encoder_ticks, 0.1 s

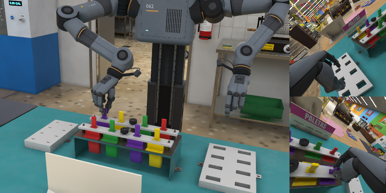R joints 63 54 -93 116 30 -84 122, 538 -137 159, 2 -2 -100, 85 -53 3, 0, tips 17 37 123, 24 55 125, 6 45 63, -14 43 57. L joints 25 105 -66 131 20 -28 81, 463 337 197, 1 0 -100, -100 8 -1, 26, tips 17 -17 123, 26 -76 125, 6 -43 74, -13 -40 67. Torso joints 842. Base. Camera 1538 260 622, -91 -22 -35, -25 97 4
2767,2662,986,3368,2385,1091,3438,0,17,37,123,24,55,125,6,45,63,-14,43,57,2330,3243,1295,3541,2278,1724,2968,26,17,-17,123,26,-76,125,6,-43,74,-13,-40,67,842,0,0,2048

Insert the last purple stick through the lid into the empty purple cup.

2766,2662,986,3368,2385,1090,3439,0,17,36,123,24,55,124,6,45,63,-13,43,57,2331,3243,1296,3542,2279,1724,2967,27,17,-17,123,26,-76,125,6,-44,74,-13,-40,67,842,0,0,2048
